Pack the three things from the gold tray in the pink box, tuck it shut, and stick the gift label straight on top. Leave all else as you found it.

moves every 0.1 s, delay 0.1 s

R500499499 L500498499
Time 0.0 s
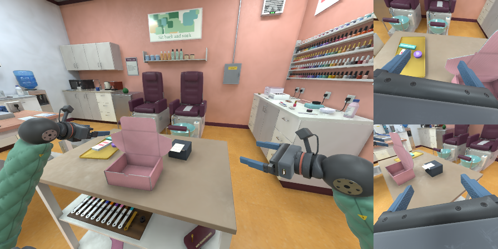C522 R557563346440522577576486564110e645651254 L390563392517538591595516475110e346647285 E524521

R500498499 L500497499
R501494498e499496500 L501494498e500496500
R501490498e499492500 L501490498e500492500
R501486498e499488500 L501486498e500487499
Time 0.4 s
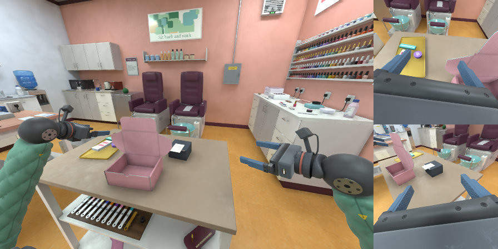C522 R557563346440522577576486564110e645651254 L390562392517538591595516475110e346647285 E524521

R500483499e499485500 L500483499e500484500
R500479499e499481501 L500478499e500480501
R501476499e500478502 L500475499e499477502
R501472498e500476505 L501472498e497474504
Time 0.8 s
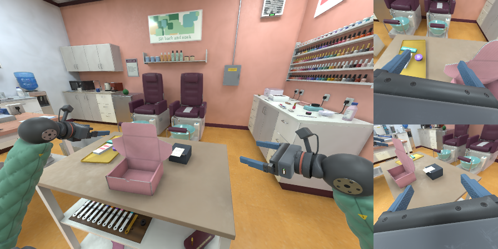C522 R557563346440522577576486564110e645651255 L390562392517538591595516475110e346647286 E524521

R501474498e500477503 L501474498e498476502
R500477499e499479501 L501476498e499478501
R500479499e499480500 L500477499e500479500
R500478498e499480500 L500477499e500479500
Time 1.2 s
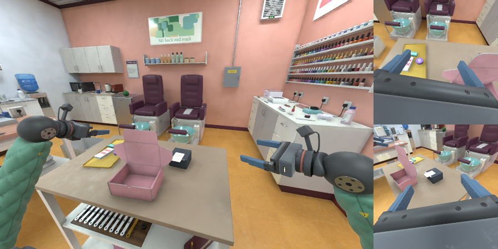C522 R556562346440522577576486564110e646650255 L390561392517538591595516475110e345646286 E524521

R501478498e499480500 L500477499e500479500
R501477499e499480501 L501476498e499478501
R501479499e499481501 L501478498e500479500
R500478498e499480501 L501477498e500479501
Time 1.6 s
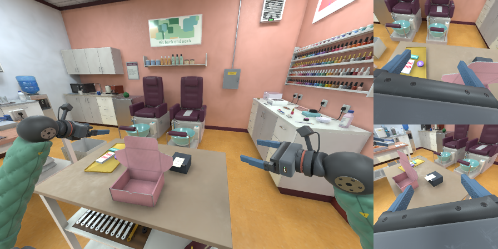C522 R557561346440522577576486564110e646650255 L390561392517538591595516475110e345646286 E524521

R500478498e499480500 L500477499e500479500
R501477498e499479501 L500476499e499478500
R501479498e499481501 L501479498e500479500
R500479499e499481501 L501479498e500480500
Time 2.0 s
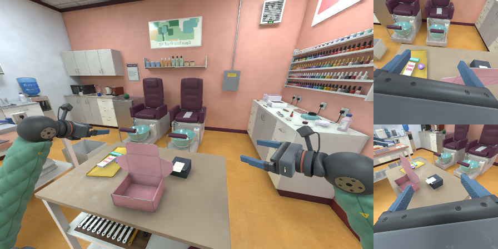C522 R557561346440523577576486564110e646650255 L390561392517538591595516475110e345646286 E524521

R500478499e499480501 L500477498e500479501
R501478498e499480501 L500477499e500479500
R501478498e499480501 L501478499e499479500
R501479498e499481500 L501479498e500479500
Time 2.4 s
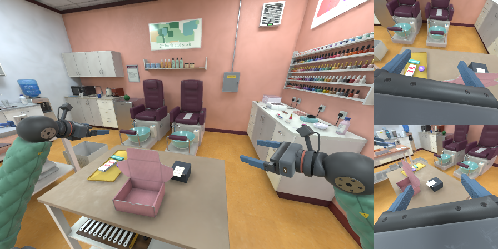C522 R557561346440523577576486564110e646650255 L390561392517538591595516475110e345646286 E524521

R501479499e498481501 L501478498e500479500
R500478499e498481501 L500478498e500479501
R500476498e499478502 L500476498e499477501
R500477498e499479500 L500477498e500478501
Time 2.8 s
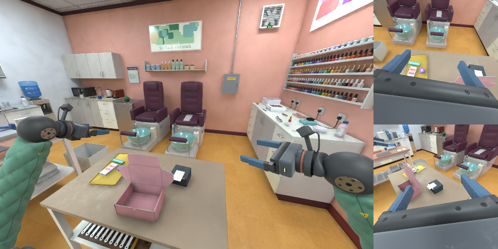C522 R556561346440522577576486564110e646650255 L390561392517539591595516475110e345646286 E524521

R501479498e499480500 L501478498e500479500
R501479498e499481500 L501478498e500479501
R501479498e499481501 L501478499e500479501
R501478499e499480501 L501477499e499478501
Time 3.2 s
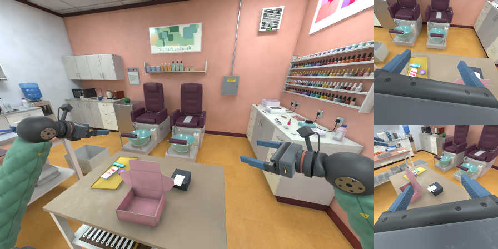C522 R557562346440522577576486564110e646650255 L390561392517538591595516475110e345646286 E524521

R501478499e498480501 L500478498e500479500
R500480498e498482499 L500480498e501481498
R500484498e498485496 L501484498e502484497
R501489498e498490497 L501488498e501488498
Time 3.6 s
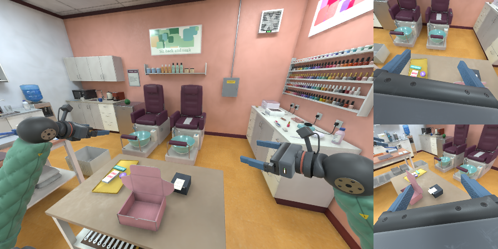C522 R556563346440522577576486564110e645651254 L390563392517538591595516475110e346647285 E524521

R501493498e499495500 L501492498e500493500
hold
hold
hold
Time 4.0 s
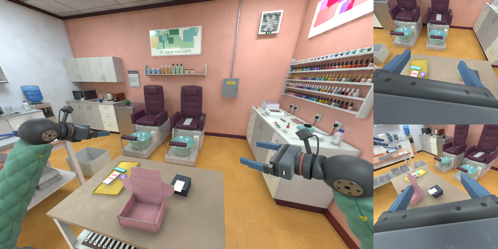C522 R556563346440523577576486564110e645651253 L390563392517538591595516475110e346648285 E524521

B499502500
B498505499
L499498498 B496509498
B494513497
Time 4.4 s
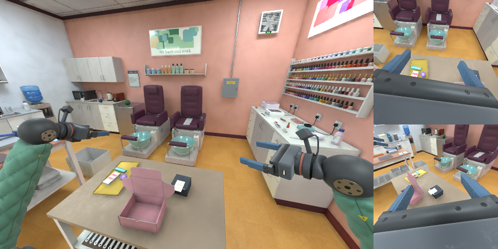C522 R556563346440522577576486564110e644651254 L390563392517538591595516475110e345648285 E524521

B491517496
B490521495
B488526494
B486529493
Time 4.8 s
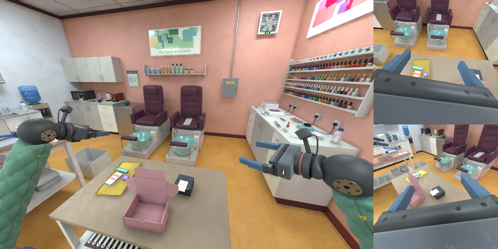C522 R556563346440522577576486564110e644651254 L389563392517538591595516475110e346648285 E524521

B484533492
B483537492
B481540491
B480542490
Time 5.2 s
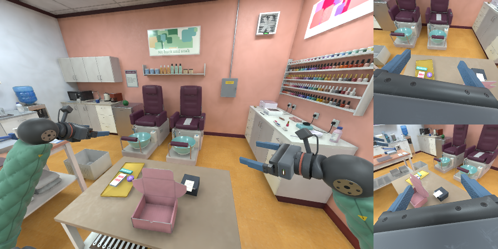C522 R556563346440522577576486564110e644651254 L389563392517538591595516475110e346648285 E524521

B479545489
B477548489
B476550489
B475553488
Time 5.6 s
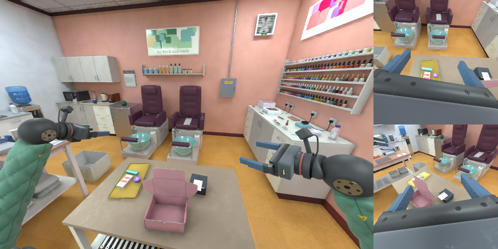C522 R556563346440522577576486564110e644651254 L390563392517539591595516475110e345648285 E524521

B475554488
B474556487
B474556487
B473558487
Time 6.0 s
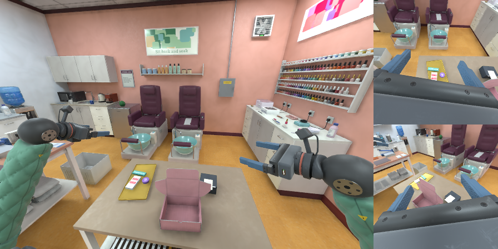C522 R556563346440522577576486564110e645651254 L390563392517539591595516475110e346648285 E524521

B473557487
B473558487
B473559486
B474557487
